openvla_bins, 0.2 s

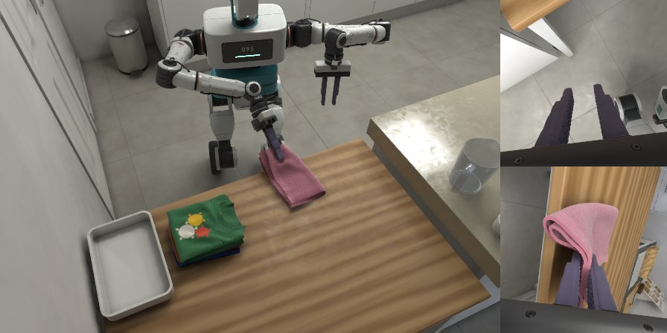R 106 -35 1434, 38 92 -2, 24 -12 -96, 10. L 313 -261 1591, 2 78 63, -100 3 0, 31. Base. Camera 1952, -2 -63 -78

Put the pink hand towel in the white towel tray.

130 124 113 134 125 130 12 128 128 128 128 128 128 62 128 128 128
